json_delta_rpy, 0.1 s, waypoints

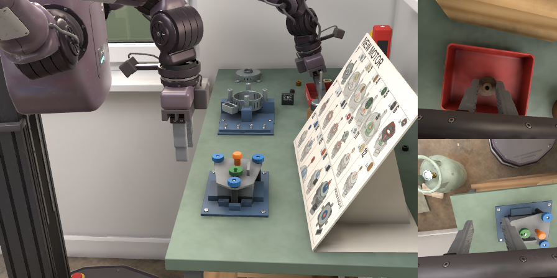R 322 -351 157, 0 0 -100, 15 99 0, 45. L 687 211 31, 30 -1 -95, -2 -100 0, 27. Base. Camera 363 -1192 571, 0 90 -43, 100 -2 -4

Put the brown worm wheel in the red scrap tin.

{"right": {"position": {"x": 0.1, "y": -0.3, "z": -0.1}, "rotation": {"roll": -0.2, "pitch": 0.0, "yaw": 0.2}}, "left": {"position": {"x": -0.3, "y": 0.0, "z": 5.6}, "rotation": {"roll": 0.0, "pitch": 0.0, "yaw": 0.2}}, "base": {"forward": 0.0, "left": 0.5, "turn_left": 0.0}}
